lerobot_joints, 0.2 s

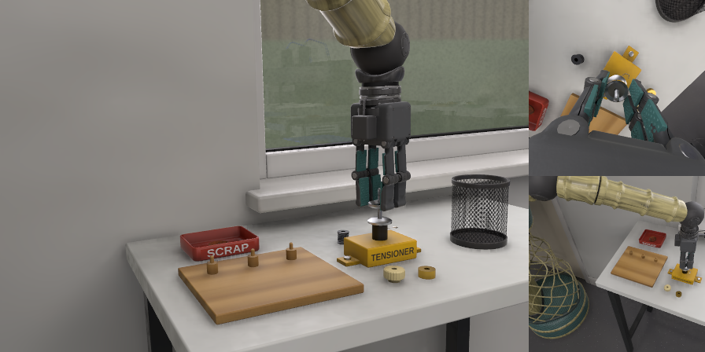R joints 124 45 12 63 -40 -62 -163, 823 -700 1035, 0 -1 -100, -48 -88 1, 36. Torso joints 736. Base. Camera -9 -852 1222, 91 38 -18, 38 -92 -4
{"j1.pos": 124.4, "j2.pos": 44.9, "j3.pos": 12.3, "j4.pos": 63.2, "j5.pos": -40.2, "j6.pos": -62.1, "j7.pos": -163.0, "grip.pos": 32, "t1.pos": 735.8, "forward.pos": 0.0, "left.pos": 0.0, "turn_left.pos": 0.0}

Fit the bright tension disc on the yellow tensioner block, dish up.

{"j1.pos": 123.9, "j2.pos": 45.0, "j3.pos": 12.4, "j4.pos": 63.2, "j5.pos": -40.2, "j6.pos": -61.7, "j7.pos": -163.0, "grip.pos": 28, "t1.pos": 735.8, "forward.pos": 0.1, "left.pos": 0.0, "turn_left.pos": 0.0}
